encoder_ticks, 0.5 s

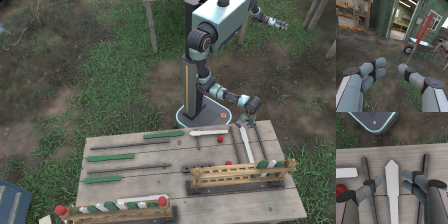R joints 5 -3 100 -2 -106 -45, 437 -215 64, -1 2 -100, 71 71 0, 38, tips 0 -28 145, 12 26 146, -12 26 146. L joints -58 60 60 -120 -59 -52, 226 742 137, 94 28 -19, 32 -91 24, 24, tips 0 21 146, 12 -20 147, -12 -20 146. Torso joints 752. Base. Camera 623 -1018 1323, -42 38 -82, 75 66 -8
2102,2010,3189,2021,846,1531,38,0,-28,145,12,26,146,-12,26,146,1388,2727,2726,685,1373,1459,24,0,21,146,12,-20,147,-12,-20,146,752,0,0,2048

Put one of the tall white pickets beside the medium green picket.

2091,2009,3135,2013,916,1532,46,0,-32,145,12,31,146,-12,31,146,1388,2727,2725,685,1373,1459,25,0,21,146,12,-20,147,-12,-20,146,752,0,0,2048
